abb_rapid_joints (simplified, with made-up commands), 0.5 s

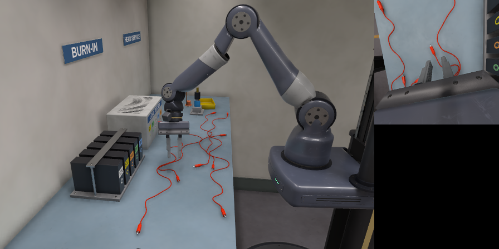R joints 14 47 84 24 58 -124, 517 -36 84, -3 36 -93, 100 9 0, 25. Torso joints 515. Camera 446 864 557, 3 -93 -37, -100 -3 1
MoveAbsJ [14.2,47.4,84.4,24.2,57.8,-124.4], v10, fine, tool0;
g_MoveTo 25.0;
Set_torso [514.9];

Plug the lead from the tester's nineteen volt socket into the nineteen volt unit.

MoveAbsJ [10.0,49.8,85.1,24.0,56.3,-128.2], v100, fine, tool0;
